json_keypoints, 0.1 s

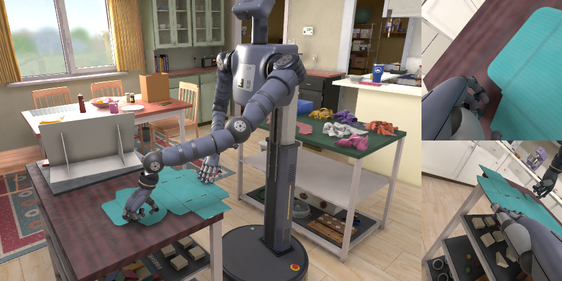R 290 -11 783, 17 19 -97, 64 73 26, 28, tips 56 104 74, 27 141 100, 5 154 102, -17 145 97, -39 121 88. L 690 211 846, -26 2 -96, -96 11 26, 29, tips 16 -16 107, 16 -78 108, 6 -43 74, -10 -40 66, -21 -39 60. Base. Camera 901 1135 1468, -44 -83 -34, -88 47 -2
{"right": {"points": [269.9, -33.8, 898.8, 274.9, -28.2, 776.6, 305.8, 7.0, 789.1], "thumb": [56.2, 103.9, 74.2], "index": [26.7, 141.2, 99.9], "middle": [4.6, 153.5, 101.8], "ring": [-17.4, 145.3, 97.3], "little": [-39.4, 120.8, 88.1]}, "left": {"points": [721.6, 209.0, 961.5, 666.6, 213.8, 852.1, 713.7, 208.6, 839.3], "thumb": [16.1, -16.4, 107.4], "index": [16.2, -77.5, 107.5], "middle": [6.3, -43.4, 74.0], "ring": [-9.6, -40.2, 65.9], "little": [-21.2, -39.0, 59.7]}, "base": [0.0, 0.0, 0.000]}

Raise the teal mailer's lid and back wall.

{"right": {"points": [270.1, -33.7, 890.8, 275.1, -28.2, 768.6, 306.1, 6.9, 781.0], "thumb": [56.0, 104.1, 74.2], "index": [27.1, 143.7, 96.6], "middle": [4.8, 153.2, 101.5], "ring": [-17.3, 144.4, 98.0], "little": [-39.9, 122.9, 85.0]}, "left": {"points": [720.3, 209.6, 961.4, 665.6, 214.9, 851.9, 713.2, 209.7, 839.0], "thumb": [16.0, -15.7, 107.4], "index": [16.1, -77.2, 107.6], "middle": [6.4, -43.4, 74.2], "little": [-21.0, -39.0, 59.8]}}
